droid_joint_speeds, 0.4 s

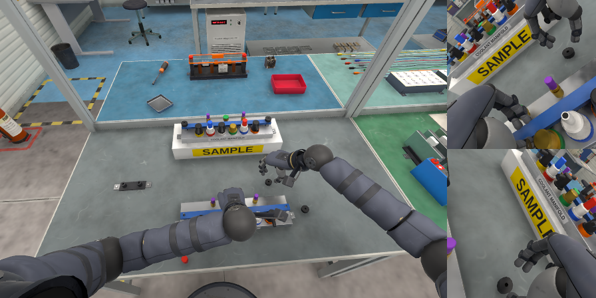R joints 37 34 -56 90 56 -52 -12, 536 -105 54, 0 0 -100, 61 79 0, 36, tips 15 22 124, 23 73 125, 6 73 125, -10 40 66, -21 39 60. L joints 19 13 -67 112 -15 -100 76, 390 7 60, 1 1 -100, -98 -21 -2, 16, tips 15 -30 124, 24 -61 125, 6 -61 125, -10 -43 55, -22 -42 51. Torso joints 849. Base. Camera 125 10 694, 62 8 -78, 14 -99 0

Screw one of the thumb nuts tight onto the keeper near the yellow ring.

[-0.06, -0.04, -0.02, -0.13, 0.00, 0.11, -0.09, 0.62, 0.000, 0.000, 0.000, 0.000, 0.000, 0.000, 0.000, 0.000, 0.000, 0.000, 0.000, 0.000, 0.000, 0.000, 0.000, 0.00, 0.00, 0.00, 0.00, 0.00, 0.00, 0.00, 0.98, 0.000, 0.000, 0.000, 0.000, 0.000, 0.000, 0.000, 0.000, 0.000, 0.000, 0.000, 0.000, 0.000, 0.000, 0.000, 0.000, 0.000, 0.000, 0.000]
